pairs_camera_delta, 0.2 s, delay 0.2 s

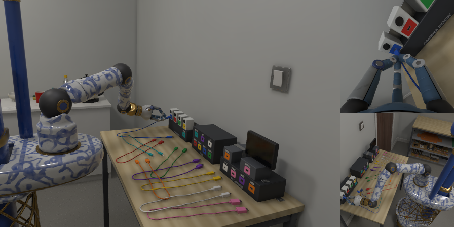R -40 16 1630, 88 20 43, -29 95 15, 0, tips 0 -3 148, 8 6 148, -8 6 149. Base. Camera 547, 4 -96 -27

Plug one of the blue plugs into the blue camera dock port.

position x=+10 y=-1 z=+1 rotation rx=+0.1 ry=+0.3 rz=-0.1 thumb thumb_x=+0 thumb_y=+8 thumb_z=-5 index index_x=-10 index_y=-8 index_z=-7 middle middle_x=+12 middle_y=-8 middle_z=-7
